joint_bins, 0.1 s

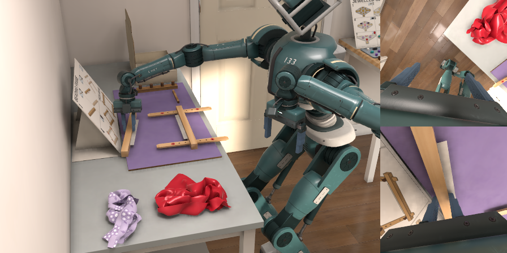R joints 82 27 -91 35 -80 75 -64, 645 -284 38, 8 19 -98, -94 34 -1, 26. L joints 132 84 -106 129 -70 107 -112, 298 337 247, -1 0 -100, 34 -94 0, 110. Torso joints 315. Base. Camera 951 1355 971, -29 -82 -49, -94 34 -2

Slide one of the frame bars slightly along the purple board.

129 129 128 130 128 129 127 41 128 128 128 128 128 128 128 255 128 128 128 128
